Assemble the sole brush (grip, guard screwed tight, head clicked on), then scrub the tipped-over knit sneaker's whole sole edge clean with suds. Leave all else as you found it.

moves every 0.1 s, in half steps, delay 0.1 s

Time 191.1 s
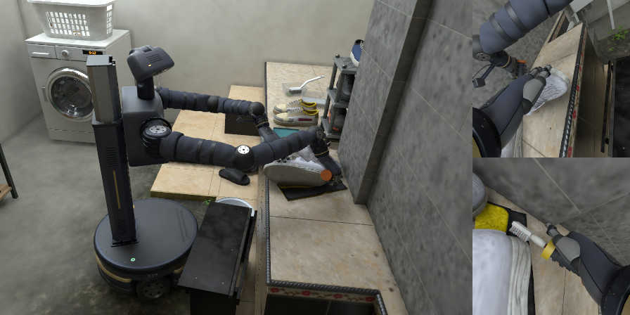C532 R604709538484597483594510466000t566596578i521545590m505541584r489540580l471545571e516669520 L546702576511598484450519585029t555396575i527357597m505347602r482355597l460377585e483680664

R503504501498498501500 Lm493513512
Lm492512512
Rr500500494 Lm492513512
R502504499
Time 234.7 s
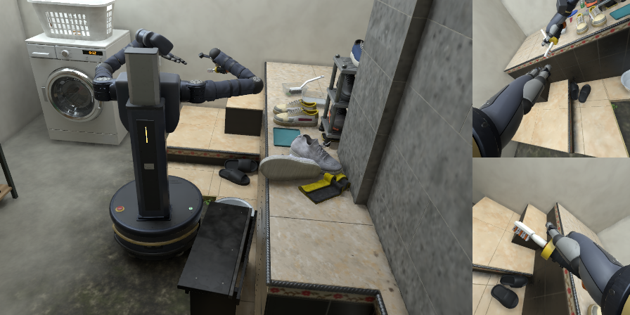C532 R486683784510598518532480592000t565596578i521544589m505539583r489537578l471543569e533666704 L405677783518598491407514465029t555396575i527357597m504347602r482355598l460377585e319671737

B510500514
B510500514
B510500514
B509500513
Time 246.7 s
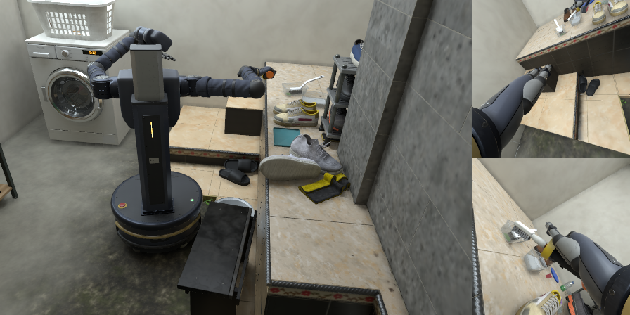C532 R562682774569570518545439565000t565596578i521543588m505538583r489537578l471543569e533659670 L388677794518598493412514455029t555396575i527357597m504347602r482355598l460377585e307671739

R384494531491480522500
R383498534490480520500
R386498537490480520500
R387498542491480522500
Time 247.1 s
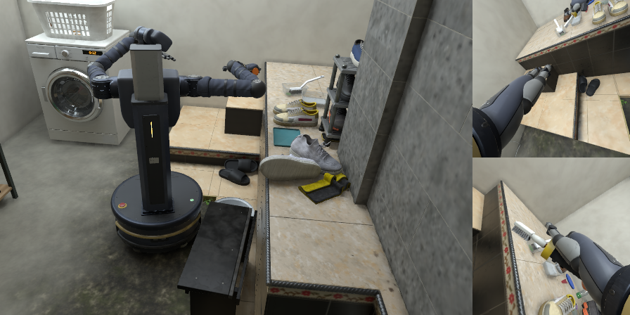C532 R536682781555580524543449574000t565596578i521543588m505538583r489537578l471543569e535661679 L388677794518598493412514455029t555396575i527357597m504347602r482355598l460377585e307671739

R389498542491480522500
R389498542491480522500i500499494m500500493r500500495
R389500542491480522500
R389500542490480520500
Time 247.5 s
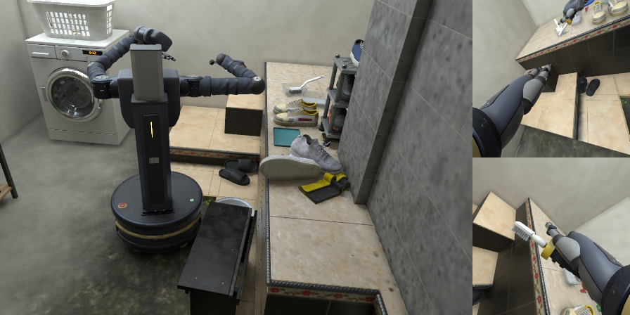C532 R510682790538589525538461584000t565596578i521543588m505538583r489537578l471543569e535663697 L388677794518598494412514455029t555396575i527357597m504347602r482355598l460377585e307671739

R389500542490480520500
R388500540491480522500
R393500540493482520500
R401500538493482518500e465500578 Le501500502
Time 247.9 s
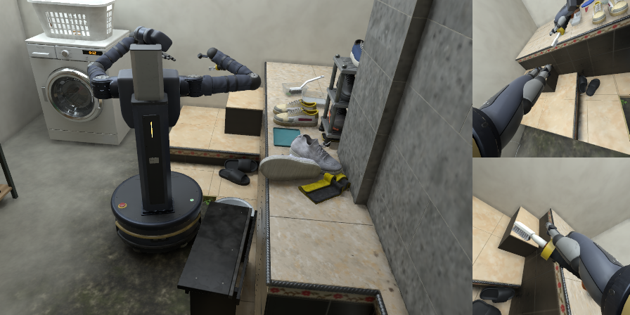C532 R485683799520595522530472591000t565596578i521543588m505538583r489537578l471543569e530666718 L388677795518598494412514455029t555396575i527357597m504347602r482355598l460377585e307671739

R424500529495486514500
R455500516497492510500
R480500507i500499496m500501497r500501498l500500499
Ri500499494m500500493r500500495
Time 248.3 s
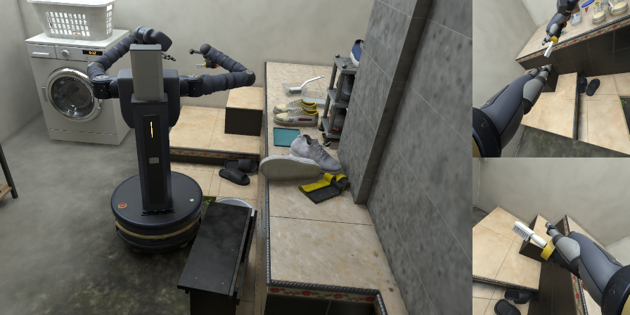C532 R468683805508598519523479595000t565596578i521543588m505538583r489537578l471543569e524666731 L388677795518598493412514455029t555396575i527357597m504347602r482355598l460377585e307671739

hold
R499500498
R499500498
hold
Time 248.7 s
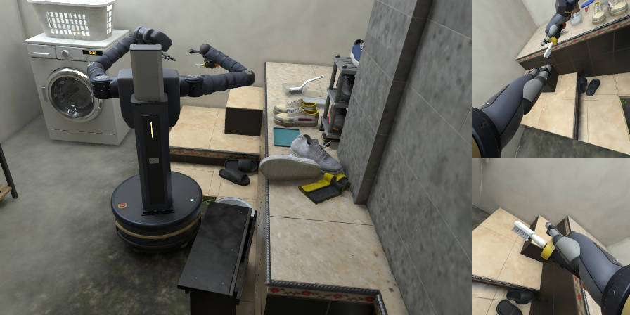C532 R467683805508598519523479595000t565596578i521543589m505538583r489538578l471543569e524666731 L388677794518598493412514455029t555396575i527357597m504347602r482355598l460377585e307671739

B498500497
B496500495
B494500492
B493500490
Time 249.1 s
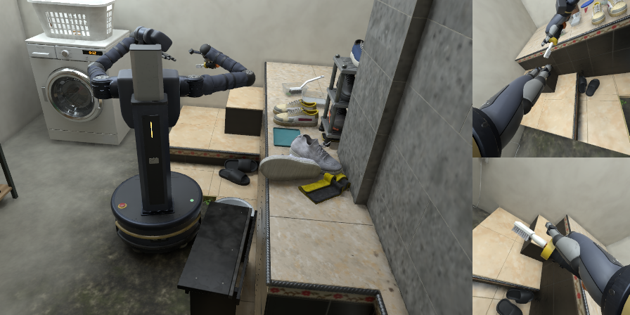C532 R468683804508598519523479595000t565596578i521543589m505538583r489538578l471543569e524666729 L389677794518598493411514456029t555396575i527357597m504347602r482355598l460377585e308671739

B492500489
B491500488
B491500487
B490500486
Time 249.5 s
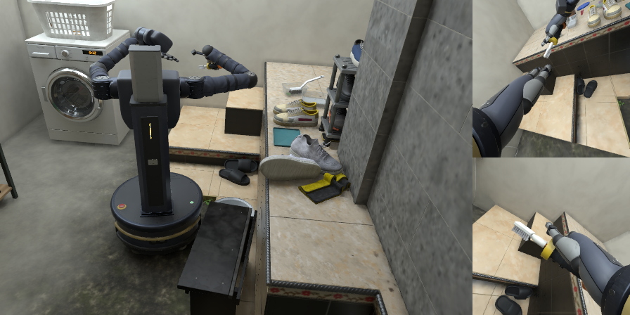C532 R474683799508598519526479594000t565596578i521543589m505538583r489538578l471543569e527666722 L394677791518598493410514458029t555396575i527357597m504347602r482355598l460377585e311671738

B490500485
B490500485
B490500486
R500498500 B491500488
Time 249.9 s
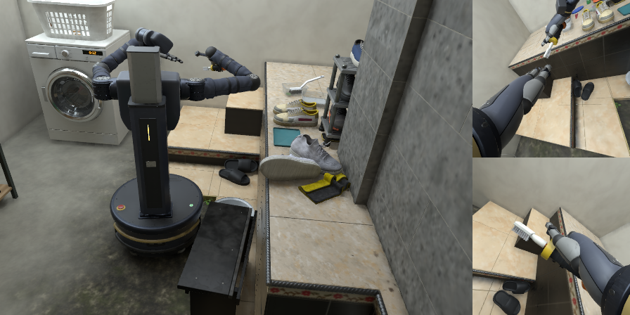C532 R481683791509598519531479593000t565596578i521543589m505538583r489538578l471543569e531666712 L401677787518598492408514462029t555396575i527357597m504347602r482355598l460377585e315671738

B492500489
B492500490
B493500491
B495500493
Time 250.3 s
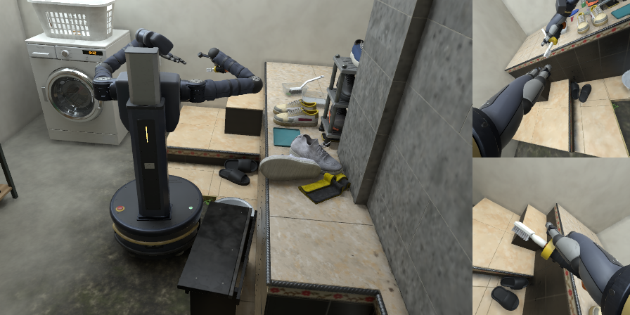C532 R486683785510598518534479592000t565596578i521543589m505538583r489538578l471543569e533666704 L406677783518598491407514466029t555396575i527357597m504347602r482355598l460377585e319671737

B497500495
hold
B499500499
B498500498
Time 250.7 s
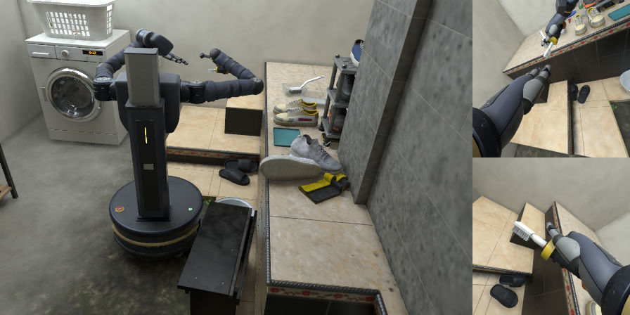C532 R488683782510598518535479591000t565596578i521543589m505538583r489538578l471543569e534666700 L408677781517598491407514467029t555396575i527357597m504347602r482355598l460377585e321671737

B497500496
B496500494
B494500491
B493500489
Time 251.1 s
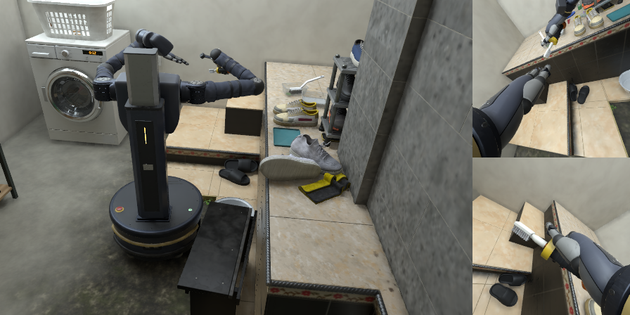C532 R490683779510598518536479591000t565596578i521543589m505538583r489538578l471543569e535666698 L410677780517598491406514468029t555396575i527357597m504347602r482355598l460377585e322671737

B492500488
B491500488
B490500487
B490500486
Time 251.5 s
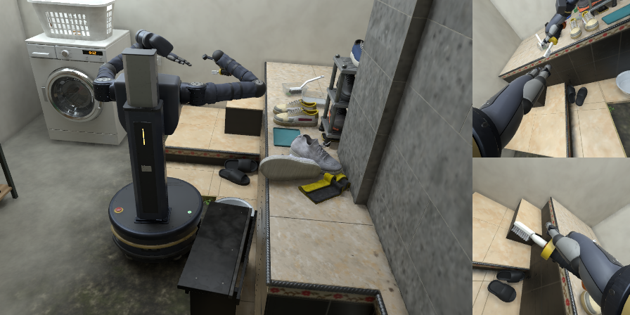C532 R495683773511598518539479590000t565596578i521543589m505538583r489538578l471543569e537666690 L414677776517598490405514471029t555396575i527357597m504347602r482355598l460377585e325671736

B490500485
B490500485
B490500486
B491500488
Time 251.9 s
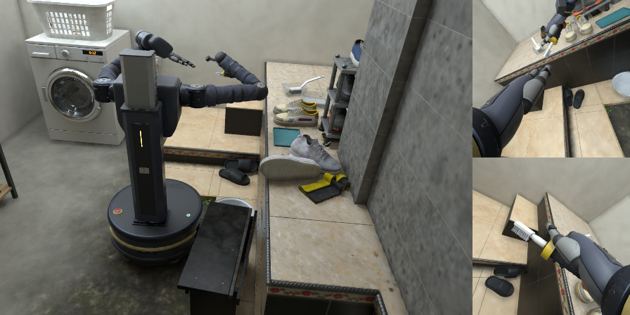C532 R500683764512598517543479588000t565596578i521543589m505538583r489538578l471543569e539666680 L420677771517598490404514476029t555396575i527357597m504347602r482355598l460377585e329671735

B492500489
B493500491
B494500493
B496500495
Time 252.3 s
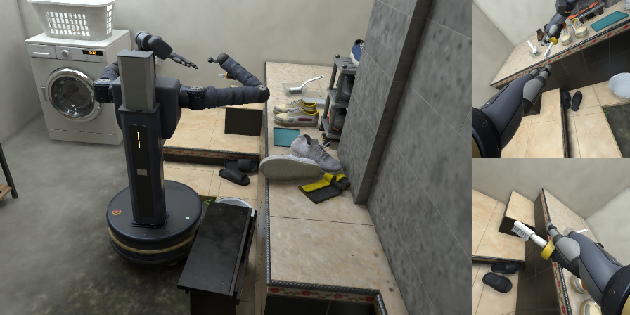C532 R505683757512598517546479586000t565596578i521543589m505538583r489538578l471543569e540666671 L425677767516598489403514479029t555396575i527357597m504347602r482355598l460377585e333671734

B498500496
hold
B499500499
B497500498
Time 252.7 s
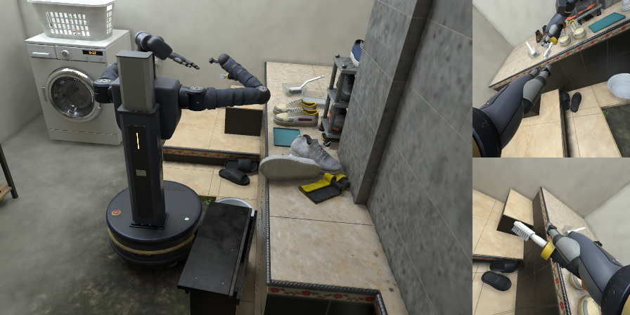C532 R506683755513598517547479586000t565596578i521543589m505538583r489538578l471543569e540666668 L426677766516598489403514480029t555396575i527357597m504347602r482355598l460377585e334671734

B496500495
B495500492
B493500490
B492500489
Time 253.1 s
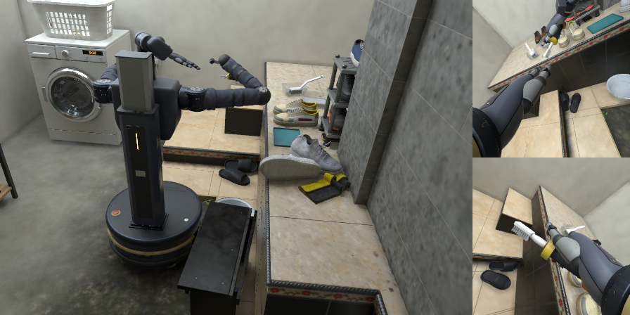C532 R508683752513598517548479585000t565596578i521543589m505538583r489538578l471543569e541666665 L428677764516598489403514481029t555396575i527357597m504347602r482355598l460377585e335671733

B491500487
B490500486
B490500486
B490500486
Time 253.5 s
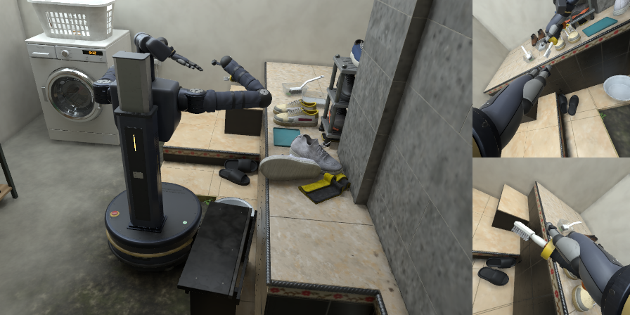C532 R512683744513598516551479583000t565596578i521543589m505538583r489538578l471543569e542666656 L433677759515598488402514485029t555396575i527357597m504347602r482355598l460377585e339671732

B490500486
B490500486
B491500487
B492500488
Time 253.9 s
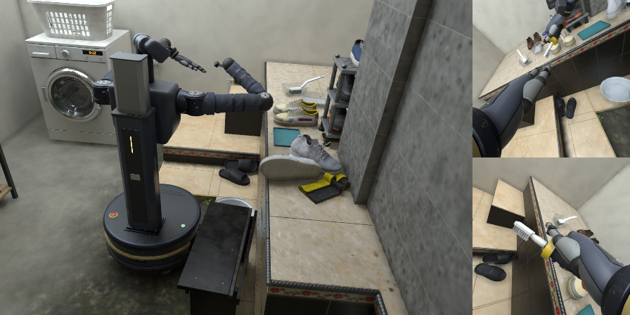C532 R516683735514598515555479581000t565596578i521543589m505538583r489538578l471543569e542666646 L438677753515598487402514489029t555396575i527357597m504347602r482355598l460377585e343671730

B493500490
B494500492
B495500494
B497500496
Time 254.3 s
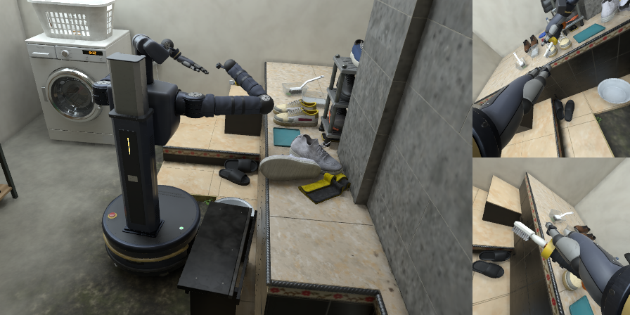C532 R519683728515598515558479579000t565596578i521543589m505538583r489538578l471543569e542666638 L441677749515598487401514492029t555396575i527357597m504347602r482355598l460377585e346671729

hold
B499500499
B498500498
B496500496
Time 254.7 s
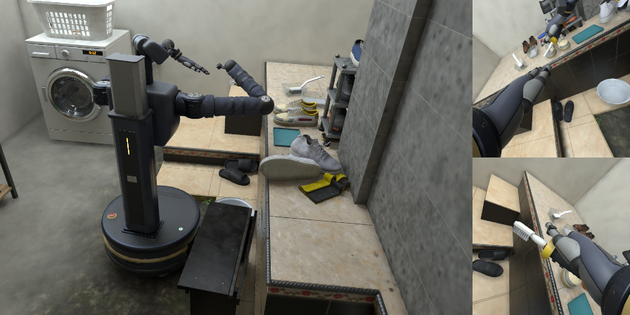C532 R520683727515598515558479579000t565596578i521543589m505538583r489538578l471543569e542666636 L442677748514598487401514493029t555396575i527357597m504347602r482355598l460377585e346671728

B495500493
B494500491
B493500489
B492500488
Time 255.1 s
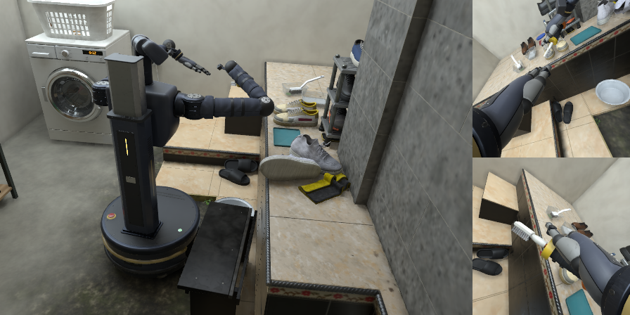C532 R521683722515598515560479578000t565596578i521543589m505538583r489538578l471543569e542666632 L444677745514598486401514495029t555396575i527357597m504347602r482355598l460377585e348671727

B491500487
B490500486
B489500486
B489500486
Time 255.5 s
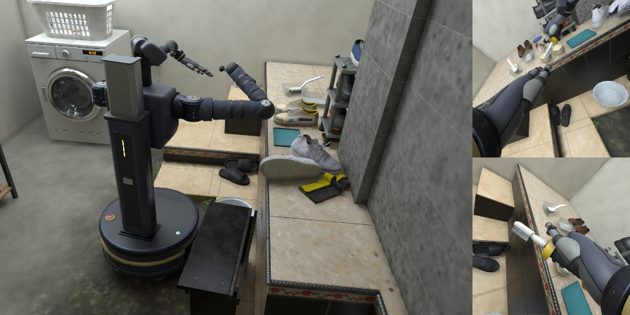C532 R524683714515598514563479575000t565596578i521543589m505538583r489538578l471543569e542666622 L448677740514598486401514499029t555396575i527357597m504347602r482355598l460377585e351671726

B490500486
B491500486
B492500487
B492500489
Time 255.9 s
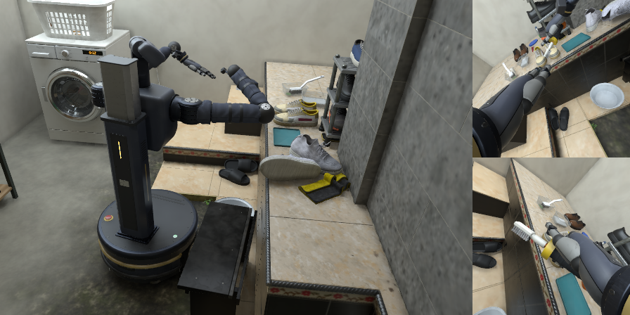C532 R527683704516598513566479572000t565596578i521543589m505538583r489538578l471543569e541666612 L453677733513598485401514503029t555396575i527357597m504347602r482355598l460377585e355671723

B493500491
B495500493
B496500495
B497500497
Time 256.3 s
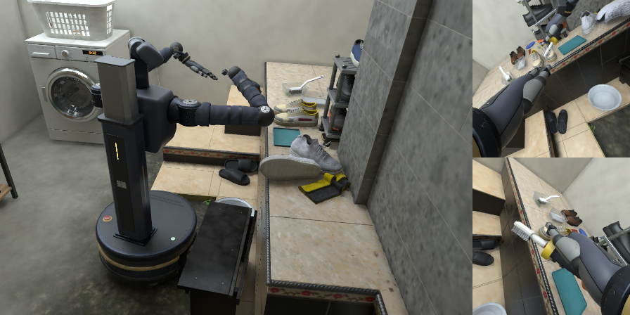C532 R529683697516598513568479570000t565596578i521543589m505538583r489538578l471543569e540666605 L455677728513598485401514506029t555396575i527357597m504347602r482355598l460377585e358671722

hold
B499500499
B498500497
B496500495
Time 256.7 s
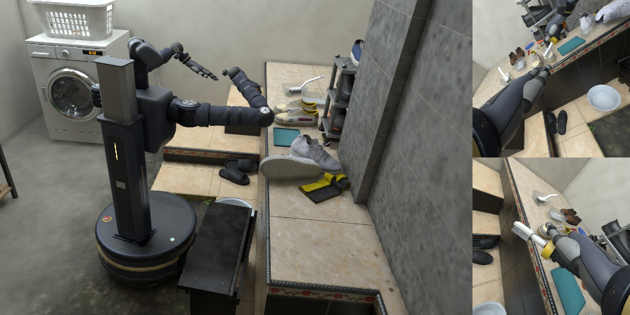C532 R530683696517598513568479570000t565596578i521543589m505538583r489538578l471543569e540666603 L456677727513598485401514507029t555396575i527357597m504347602r482355598l460377585e358671721

B494500492
B493500490
B492500488
B491500487
